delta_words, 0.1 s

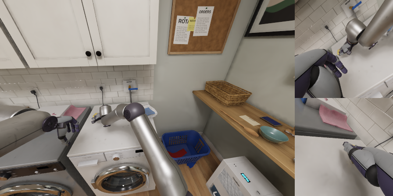R -383 616 609, -5 100 6, -68 -8 73, 34, tips 61 114 82, 33 159 106, 5 171 110, -22 160 106. L -372 406 323, 0 100 0, 16 0 -99, 61, tips 17 -13 137, 26 -89 138, 6 -90 138, -15 -90 134. Camera 619, 0 51 86, 100 0 0

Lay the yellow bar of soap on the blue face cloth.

R right 1 down 3 near 1 tipaway 0 close 1t500500500i500499500m500499502r500500500 L right 0 open 1t500500500i500500500m500499500r500500500
